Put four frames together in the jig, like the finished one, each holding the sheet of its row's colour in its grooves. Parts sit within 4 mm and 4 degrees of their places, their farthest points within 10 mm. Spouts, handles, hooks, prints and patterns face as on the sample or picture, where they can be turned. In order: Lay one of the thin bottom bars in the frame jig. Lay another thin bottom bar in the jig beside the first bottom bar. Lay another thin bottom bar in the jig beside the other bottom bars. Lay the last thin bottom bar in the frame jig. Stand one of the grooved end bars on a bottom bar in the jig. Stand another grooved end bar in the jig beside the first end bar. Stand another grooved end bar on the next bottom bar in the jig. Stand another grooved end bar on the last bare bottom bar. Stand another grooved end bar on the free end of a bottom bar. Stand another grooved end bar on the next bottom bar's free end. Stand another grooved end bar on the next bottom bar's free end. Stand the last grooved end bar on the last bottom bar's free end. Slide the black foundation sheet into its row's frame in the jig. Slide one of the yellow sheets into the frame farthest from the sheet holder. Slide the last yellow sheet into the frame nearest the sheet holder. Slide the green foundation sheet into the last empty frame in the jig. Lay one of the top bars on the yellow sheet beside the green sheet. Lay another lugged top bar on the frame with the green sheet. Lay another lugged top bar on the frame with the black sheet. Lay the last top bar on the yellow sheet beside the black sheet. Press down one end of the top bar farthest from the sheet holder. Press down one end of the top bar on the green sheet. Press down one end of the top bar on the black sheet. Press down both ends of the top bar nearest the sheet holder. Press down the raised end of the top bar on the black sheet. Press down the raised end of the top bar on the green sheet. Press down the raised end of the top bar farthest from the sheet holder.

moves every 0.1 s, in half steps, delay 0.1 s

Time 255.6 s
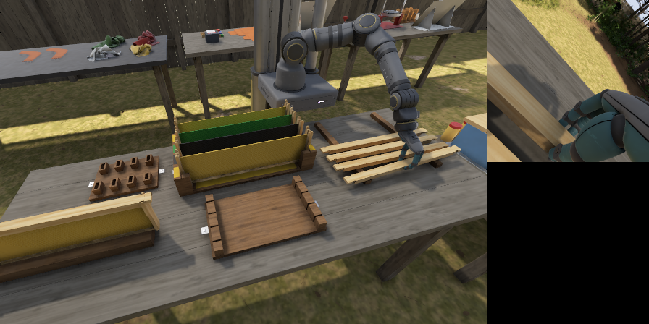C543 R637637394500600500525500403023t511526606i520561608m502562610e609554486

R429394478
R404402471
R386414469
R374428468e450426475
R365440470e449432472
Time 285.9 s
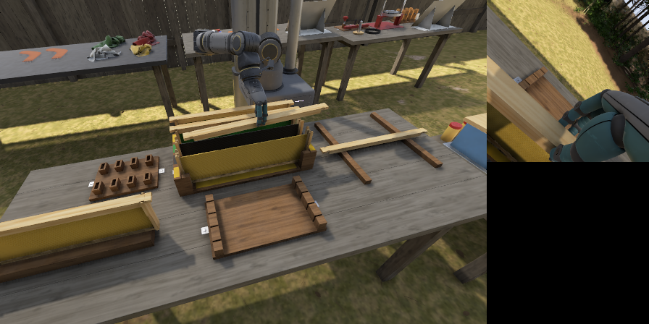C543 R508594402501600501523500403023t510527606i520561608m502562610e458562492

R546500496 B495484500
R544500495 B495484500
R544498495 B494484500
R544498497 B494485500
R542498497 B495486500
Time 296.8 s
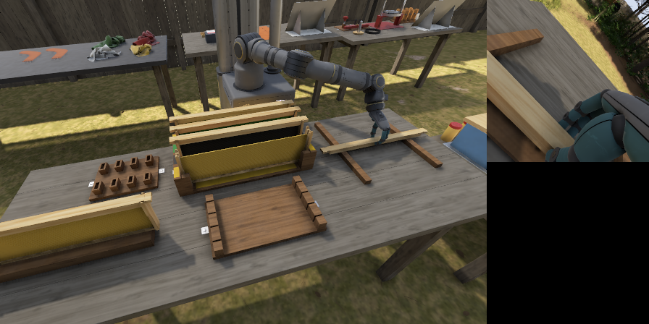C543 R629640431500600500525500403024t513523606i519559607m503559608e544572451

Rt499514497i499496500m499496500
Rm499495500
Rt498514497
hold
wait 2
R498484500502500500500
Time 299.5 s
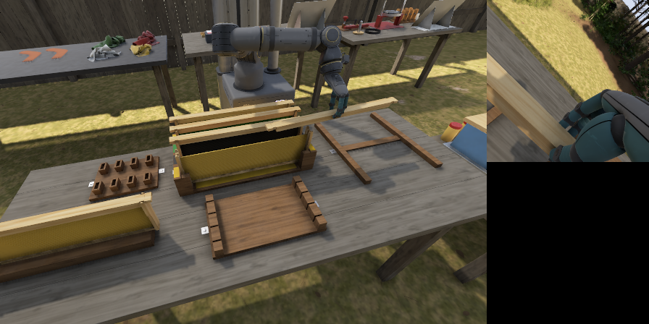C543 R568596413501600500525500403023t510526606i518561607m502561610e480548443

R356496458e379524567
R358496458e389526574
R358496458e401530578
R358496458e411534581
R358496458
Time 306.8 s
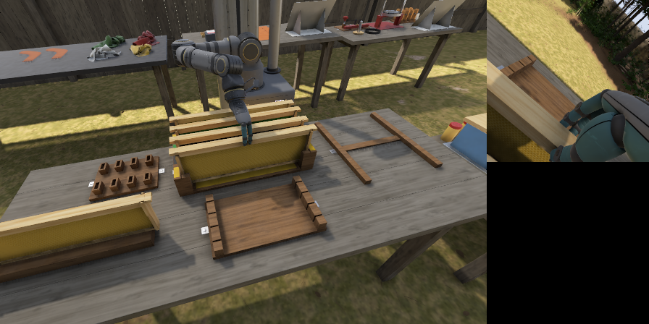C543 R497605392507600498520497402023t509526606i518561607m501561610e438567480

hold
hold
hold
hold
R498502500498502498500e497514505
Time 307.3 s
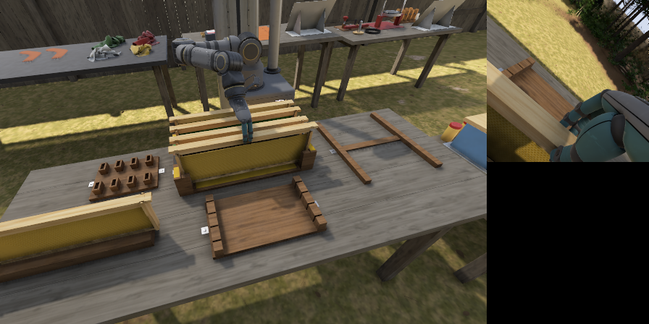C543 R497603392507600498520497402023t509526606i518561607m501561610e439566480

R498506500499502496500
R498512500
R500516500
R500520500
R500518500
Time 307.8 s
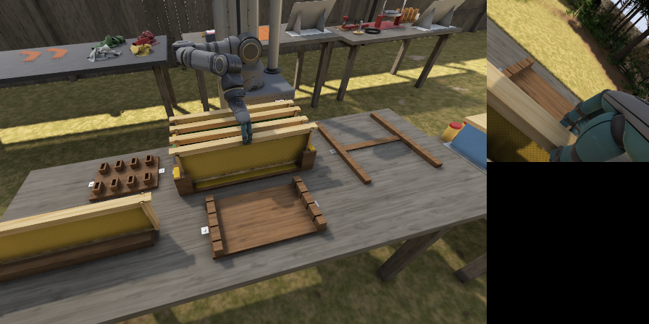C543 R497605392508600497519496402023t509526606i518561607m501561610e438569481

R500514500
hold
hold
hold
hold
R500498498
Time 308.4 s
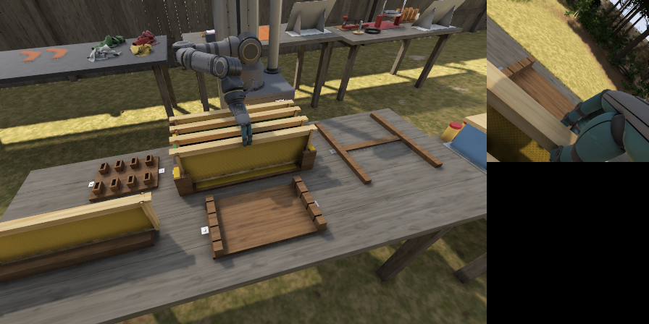C543 R497606392509600497519495402022t509526606i518561607m501561610e438569481

R500488498
R500482498
R502478500
R502482500
hold
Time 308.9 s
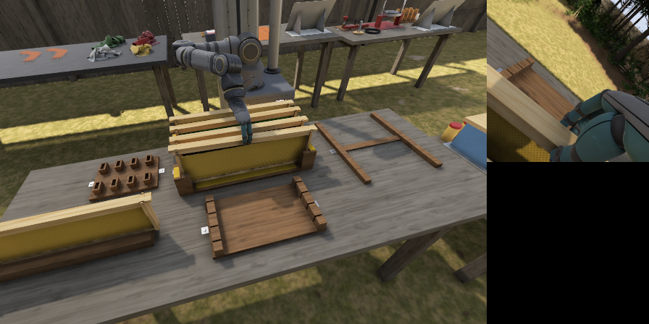C543 R497604392508600497519496402023t509526606i518561608m501561610e438568481

hold
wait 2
R498502498
R498506498
R497510497
R495510497
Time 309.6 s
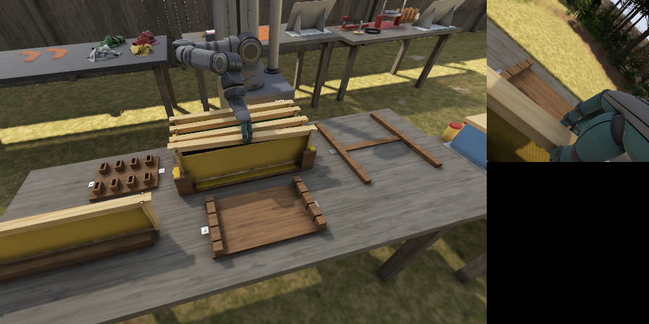C543 R497603392508600497519496402023t509526606i518561608m501561610e438568481

R495508497
R496506499
R496506499
R496508499
R498508498
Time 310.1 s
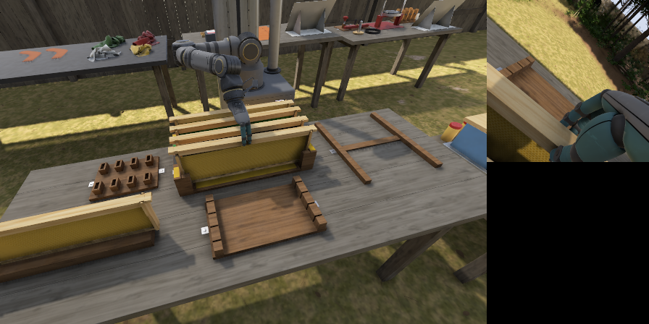C543 R496605392508600497519496402023t509526606i519561608m502561610e438568481

R498508498
R500508498
R500508500
hold
hold
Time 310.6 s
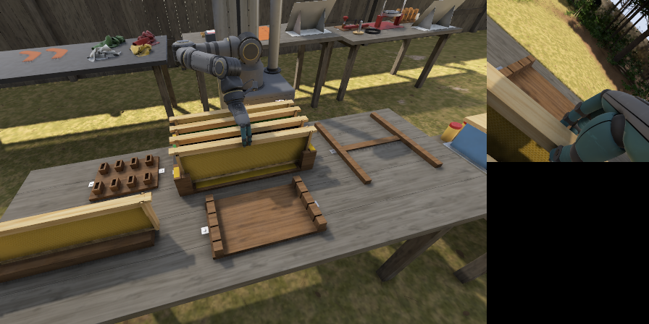C543 R497606392508600497519495402023t510526606i519561608m502561610e438569481

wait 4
R500506500
hold
hold
hold
R502504498
Re501512496
hold
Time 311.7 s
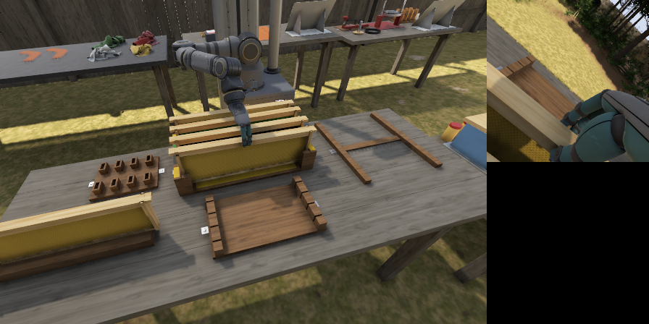C543 R497606392508600497519495402022t509526606i519561608m502561610e438569481

R504504501
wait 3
R504506499
R504508499
hold
R506510501
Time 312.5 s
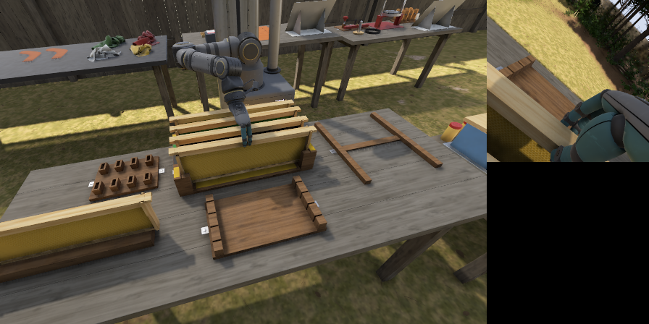C543 R497606392508600497519495402022t508526606i518561607m501561610e438570481

hold
hold
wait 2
Rt501504499i500497499m500496499
Rt501500500i500499500m500499500
Rt500499500i500501500m500501500
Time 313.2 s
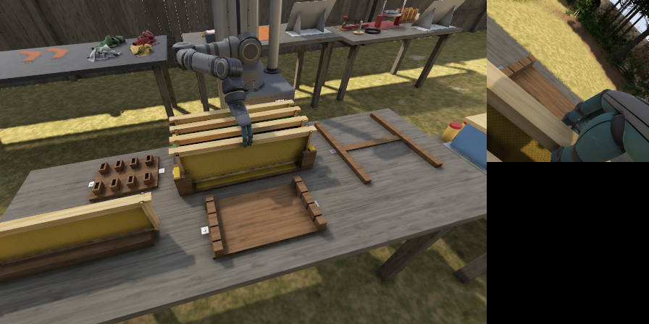C543 R497607393508600497519495402023t508525606i518561607m501561610e438570481

Rt500499500i500502500m500502500
Rt500499500i500503500m500503500
Rt500498499i500503499m500503499
Rt502493499i500504499m501503498
Rt504492499m502501497
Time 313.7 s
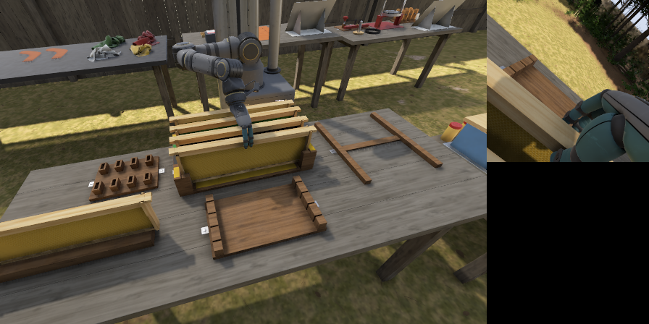C543 R498608393508600497519496402029t508523605i519564607m501565609e438570481

Rt504494499i499499499m502498497
Rt503498500i499497499m501497498
Rt502500500i499496499
Rm500498499
hold
hold
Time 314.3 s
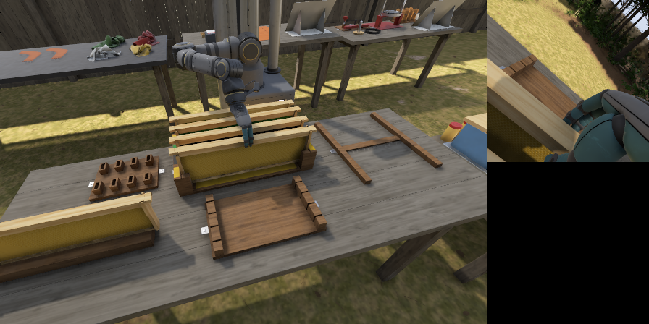C543 R498608393508600497519496402033t512517605i517562605m503563606e438570481

R500490498
R500472498t500501500
R508448500
R526426502
R556426504498498500500
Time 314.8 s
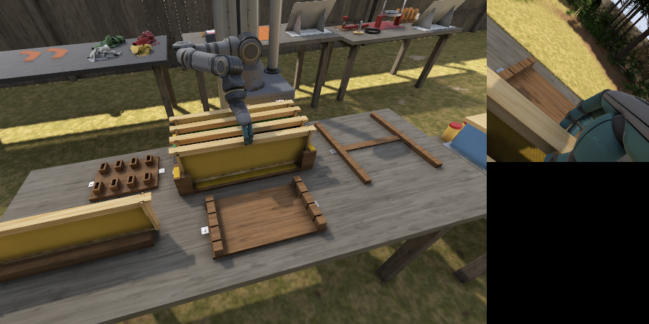C543 R498604393508600497519496402032t512517605i517562605m503562605e438569480

R593444506496498499500e526460448
R620468512e533468436
R637484518494498499500e543470426
R640494525494498501500e550470423
R641500531494498501500e556472422
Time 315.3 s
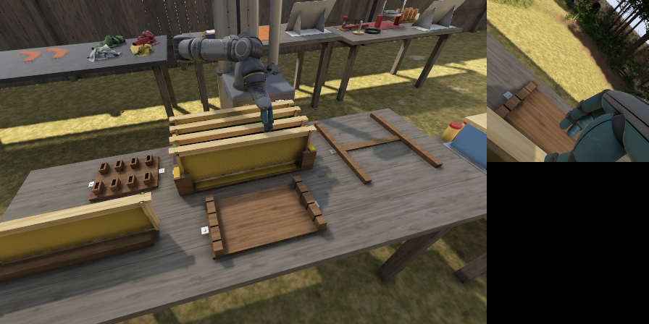C543 R515594394509600496520494402032t512518605i517562605m503562605e443561471

R639504537494498501500e564472422
R638506543494498499500e574472424
R637506549494498499500e582472426
R633508556494498499500e591472430
R630508561494498499500e599476434
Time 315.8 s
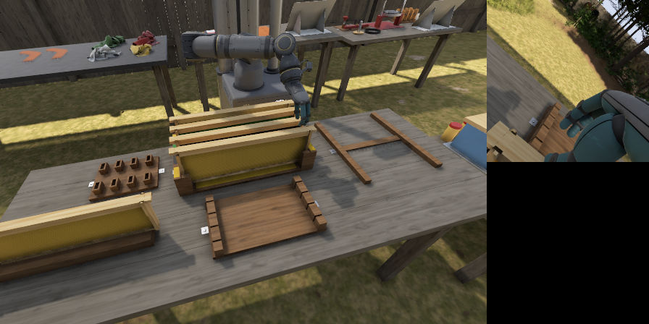C543 R543595401508599492521490403032t512518605i517562605m503562605e456555455

R626510569494498499500e605474441
R623508574494498499500e612478447
R622508580e621482453
R615508583496498501500e623484462
R609508583496498501500e623486472
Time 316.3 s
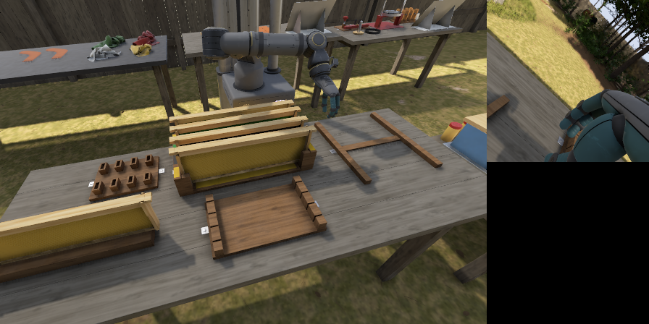C543 R568597415508599488522486403032t512518605i517562605m503562605e477550443

R592508576496498501500e610488483
R570508563496498499500e588492491
R546506543e558496496
R523502524
hold
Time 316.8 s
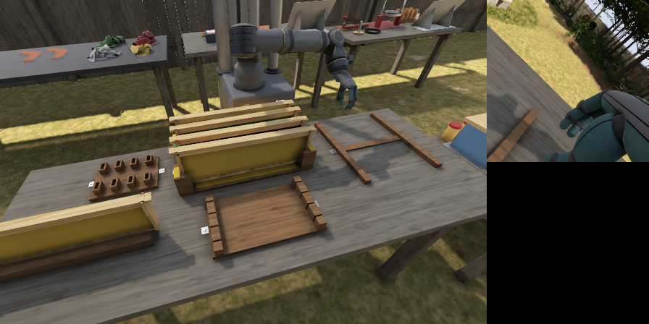C543 R585598428508599485523484404032t512518605i517562605m503562605e497548439

R502500502
hold
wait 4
R496498499
hold
hold
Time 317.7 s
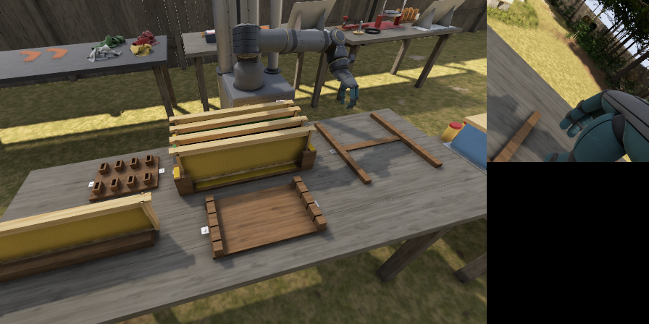C543 R587598430508599485523484404032t512518605i517562605m503562605e499548439

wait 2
Rt504502500i501503500
Rt524513498i501516500m500511502
Rt541530488i503535494m500532501
Rt541546473i504549481m500549493
Rt520554463i503539481m501551482
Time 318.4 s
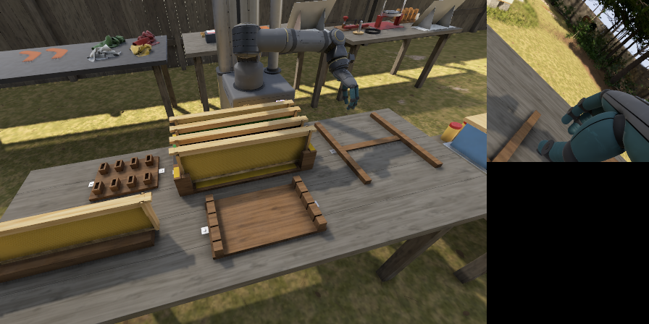C543 R586598430508599485523484404035t534527604i519577605m503573608e499548439

Rt497546466m501533484
Rt488528479i501508493m501517489
Rt493509493i499499501m500504497
Rt496496504i495484513m499482510
Rt494483510i492456521m499442512
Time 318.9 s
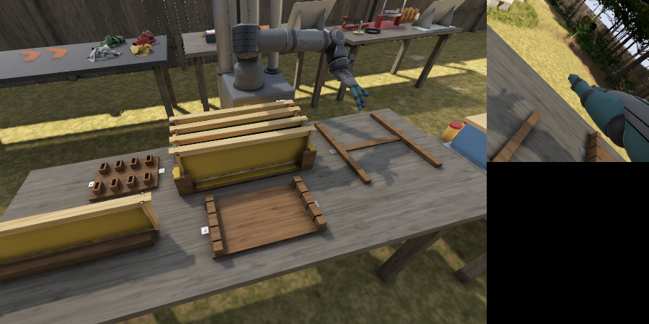C543 R586598430508599485523484404022t551585563i522615587m504624591e499548439

Rt485471511i494434516m501419484
Rt475463503i497441506m502434461
Rt476468496i500462498
Rt483479494i501483497
Rt490488496i501495499m500499494
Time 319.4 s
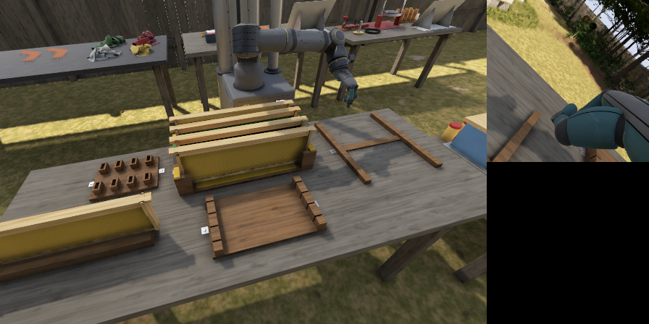C543 R586598430508599485523484404000t529550572i514546606m505538569e499548439

Rt495497497i501497499m500499498
Rt497498498 B498497500
B493490500
B485479500
B477468500
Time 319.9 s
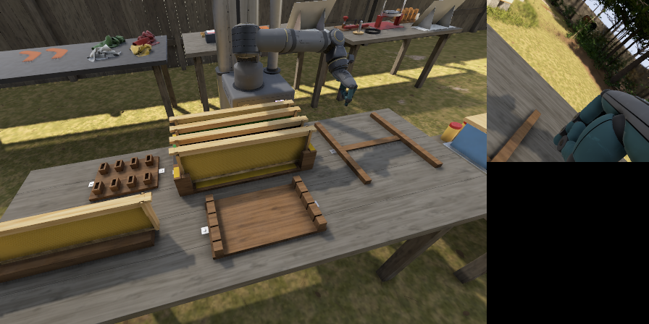C543 R585599430508599485523484404000t518538568i515539604m505536563e497548440

B470458501
B465452501
B463449501
B462448500
B464450500
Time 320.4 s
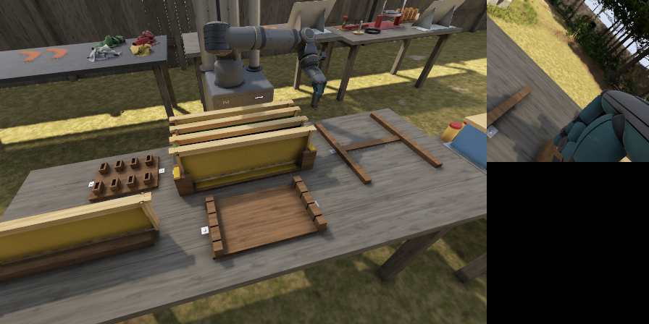C543 R560598440508599485524484404000t518537567i515539604m505536563e472548450

B467455501
B473462501
B480471501
B488482500
hold
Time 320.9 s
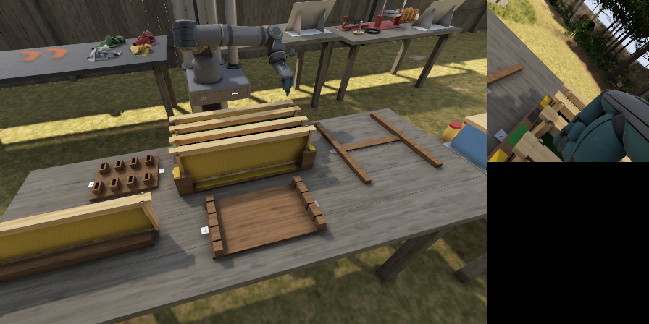C543 R535598451509598485524483404000t518537567i515539604m505536563e448548460

hold
hold
hold
hold
R498514500
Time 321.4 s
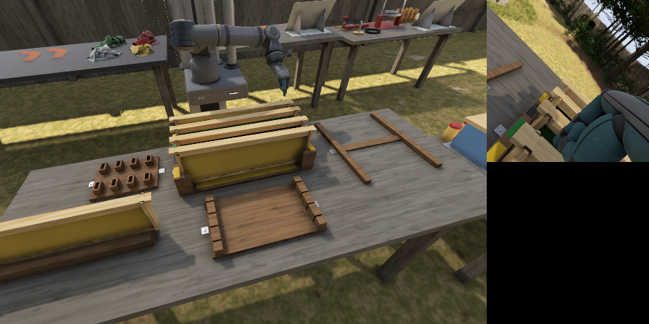C543 R534598451508599485524484404000t518537567i515539604m505536563e446548461

R498528500
R498538500
R498536500
R498534500
R498532500
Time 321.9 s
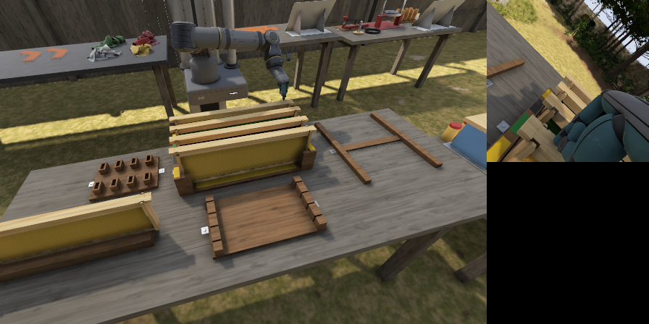C543 R533603451508599485524484404000t518537567i515539604m505536563e446549460

R498530500
R498534500
Ri499501500e503516495
Ri499503501
R498524498i499504501
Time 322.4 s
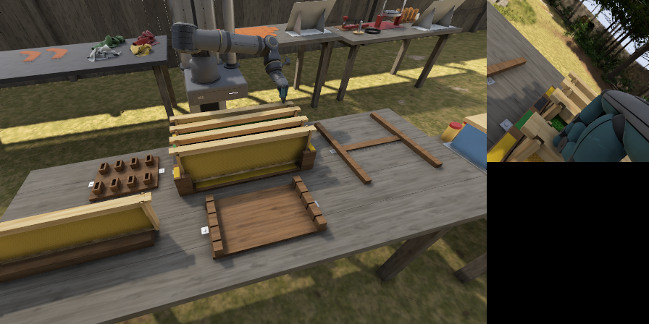C543 R534607451510598484524482404000t518537567i515537604m505536563e447550460

R497524497
Ri499505502
hold
R497514497
R497498497
R500478484i499505501
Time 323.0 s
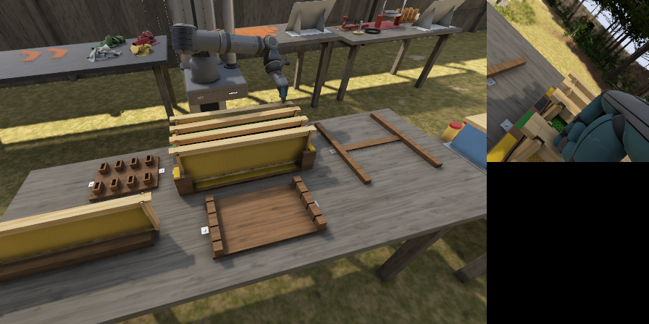C543 R534606452510598484524482404000t518537567i515538604m505536563e447551459

R507456459i499505501
R515452434i499503501e493492503
R521470413i500502501e500506498
R520500416i500501500
R513522439i500499500
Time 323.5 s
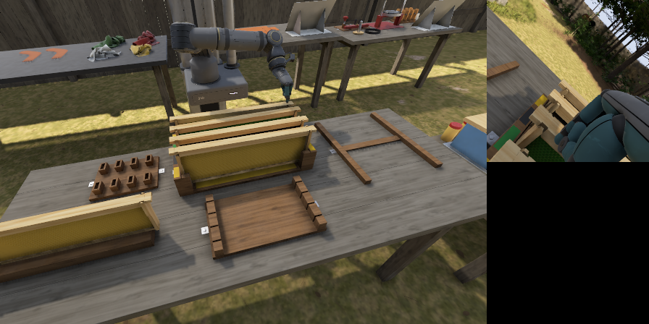C543 R536601441508599485524484404000t518537567i514542605m505536563e446549460

R505534468
R501536488i500499500
R499536496
R498540498
R498540500
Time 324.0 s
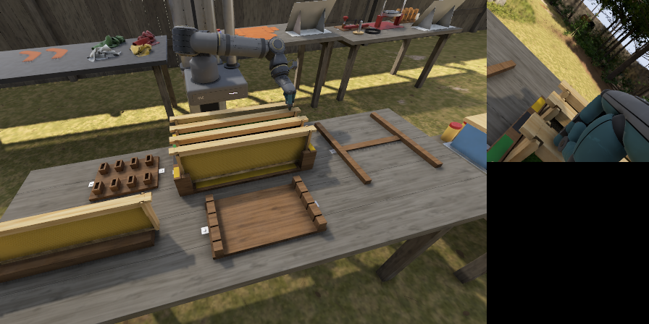C543 R537605436509598484524483404000t518537567i515539604m505536563e447552459

R498536500
hold
Ri500502501
Ri500503501
hold
R500526500i499503501
R500510500e500506498
R501490494e498500500
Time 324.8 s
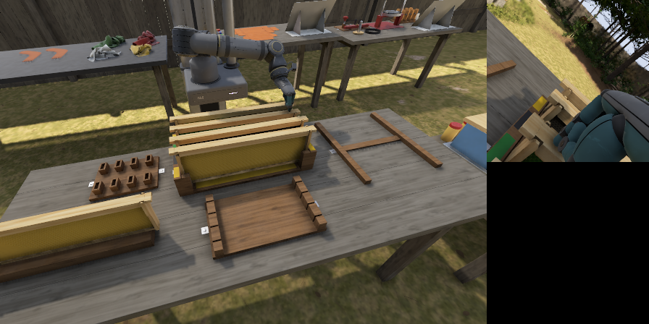C543 R537606436510598484523482405000t518537567i515539604m505536563e447552459

R506468473i499504501e500494502
R512452447e503490503
R517458424i500501500e512498501
R519484412e519512496
R518514428i500501500
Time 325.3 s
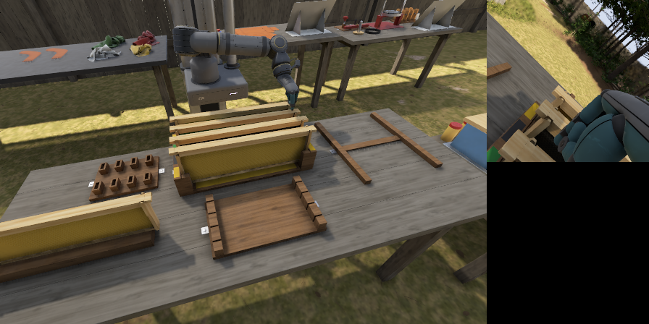C543 R539601429508599485524484404000t518537567i514540605m505536563e448552459

R510532455i500501500
R504538480i500501500
R499538494i500501500
R498536498i500501500
R498540500i500501500
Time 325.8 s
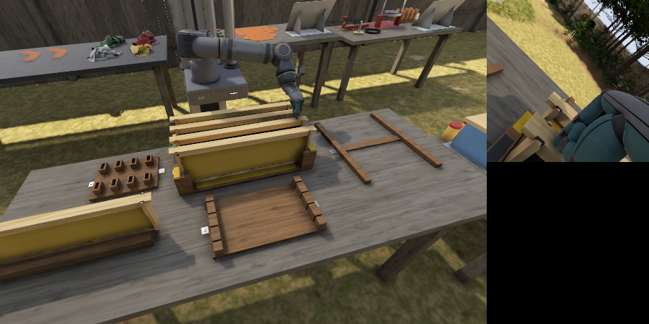C543 R541605420509598485524483404000t518537567i515538604m505536563e450555458

R498536500
R496530499
Ri499502501
hold
hold
R497510497i499504501
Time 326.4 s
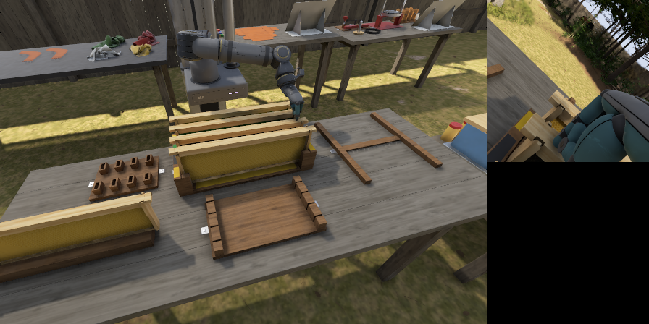C543 R542606420510598484524482405000t518537567i515538604m505536563e451556458

R497490493
R502468472i499505501e508494502
R510450445i499506502
R517460422i500502501
R522486411
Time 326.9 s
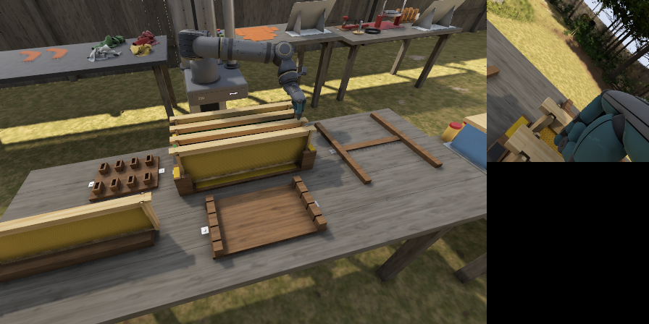C543 R542602415508599485524484404000t518537567i514541605m505536563e451555459

R516516430
R509532457i500499500
R504538482
R499538494e501524496
R498538498
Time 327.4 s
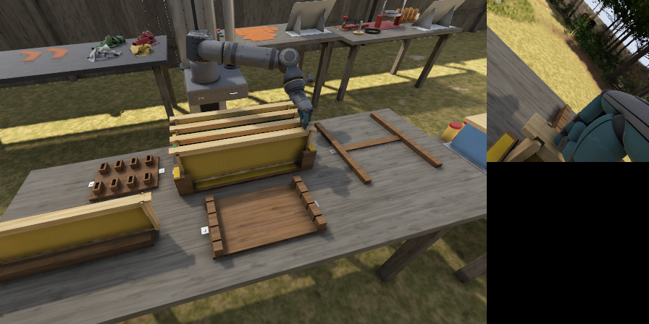C543 R545605405509599485524483404000t518537567i515540605m505536563e457557458

R498542500
R496536499
R496536499
Ri499502501
hold
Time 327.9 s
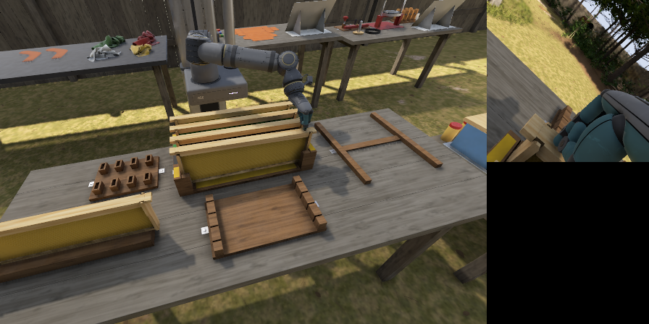C543 R546606405510598484524482405000t518537567i515539604m505536563e457559458

Ri499503501
hold
R497524497
R497504497
R487478495i499504501
R469448491
R440434485e449468501
R405444477i500501500e414474501
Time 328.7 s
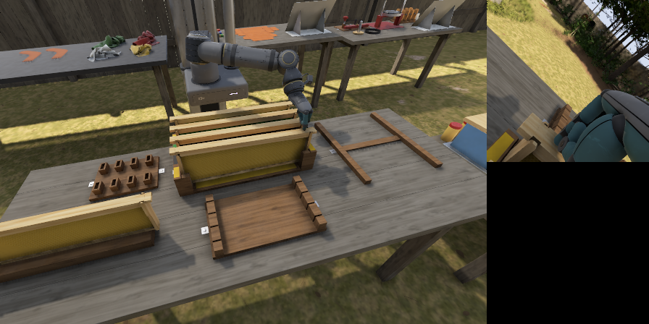C543 R544604404509598485524483404000t518537567i514540605m505536563e456558458

R377470471e390484504
R360488465e379492510
R352496463i500501500e377494520
R352498463i500501500e381498527
R352500463i500501500e388504533
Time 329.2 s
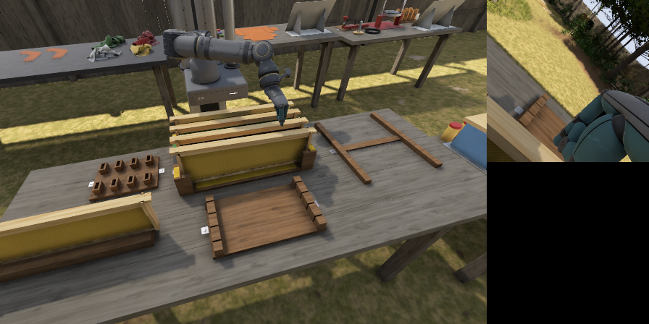C543 R522597398509598485524483404000t518537567i515539604m505536563e436554460

R352500463i500501500
R352500463i500501500
R352500463e410508548
R352500463i500501500e418514547
R352500463e424520549
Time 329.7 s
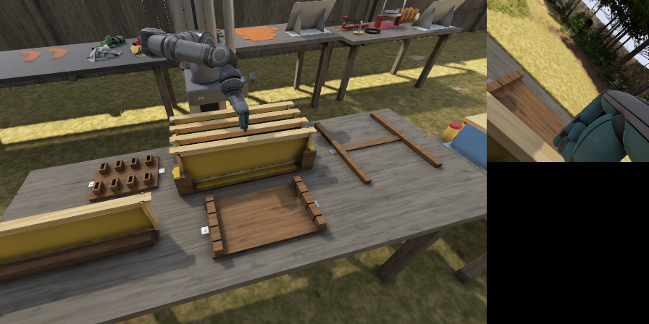C543 R493597391509598485524483404000t518537567i515538604m505536563e415554467

R352498463i500501500
R353500461
R357500462
R360500465i499500500e460524534
R380506469
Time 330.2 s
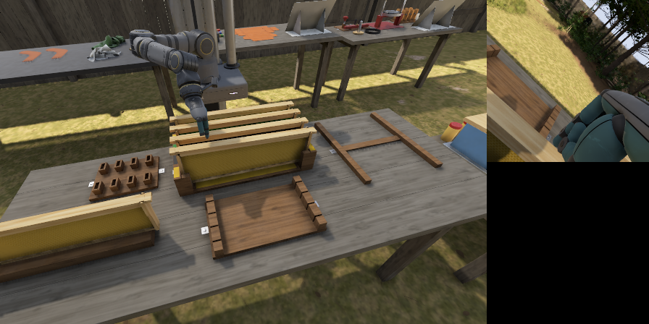C543 R464597384509599485524484404000t518537567i515538604m505536563e402558477

R407512477i500501501
R440516485i500502501
R467512491
hold
hold
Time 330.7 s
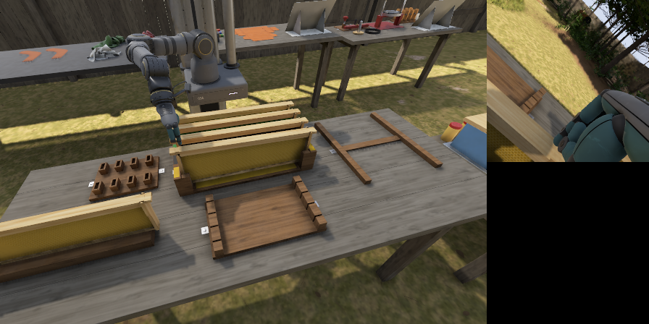C543 R446599380509599485524483404000t518537567i515540604m505536563e397562481

R500500500
hold
hold
hold
R502500500
hold
hold
R502500500
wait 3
R500506498
R500512498
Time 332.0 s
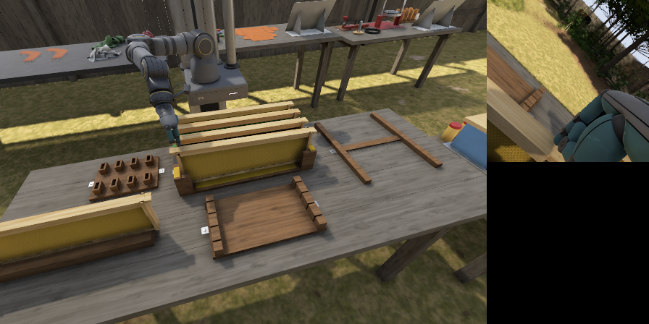C543 R446599380509599485524484404000t518537567i515540605m505536563e397562481

R500516498
R502518500
R502518500
R500516500
R500516500
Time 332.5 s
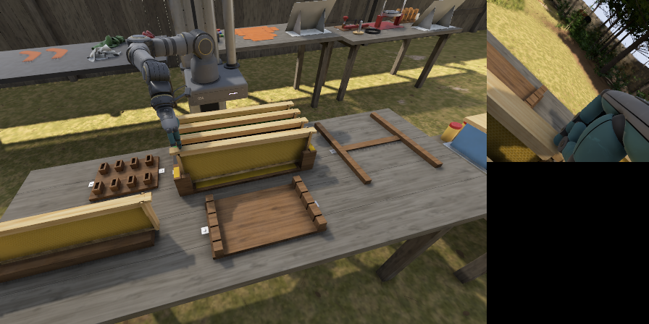C543 R446602379509598485524483404000t518537567i515540605m505536563e397563481

R500518500
R500518500i499501500
R500514498
R500512498
Ri500501500
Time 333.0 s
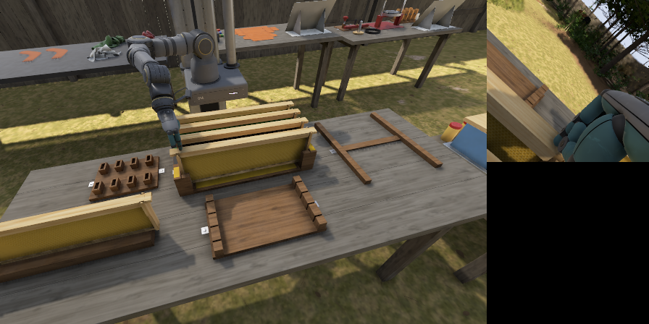C543 R446604380509598485524483404000t518537567i515539604m505536563e397563481

hold
hold
R500516500
R502526500
R502536500
R502542500
